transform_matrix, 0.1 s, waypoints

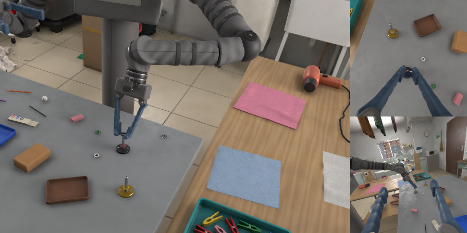R 343 -238 1086, 42 91 -7, 91 -42 -3, 124. L 530 108 853, 41 -12 -91, -28 -96 0, 17. Camera 1353 231 1539, -81 3 -59, -6 99 12
right matrix: 0.058 0.906 0.419 0.343 0.050 -0.422 0.905 -0.238 0.997 -0.031 -0.070 1.086; gripper: 0.124
left matrix: 0.868 -0.281 0.408 0.530 -0.255 -0.960 -0.119 0.108 0.425 -0.001 -0.905 0.853; gripper: 0.017

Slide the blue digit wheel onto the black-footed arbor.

left matrix: 0.866 -0.281 0.413 0.530 -0.253 -0.960 -0.121 0.108 0.430 0.000 -0.903 0.839; gripper: 0.000
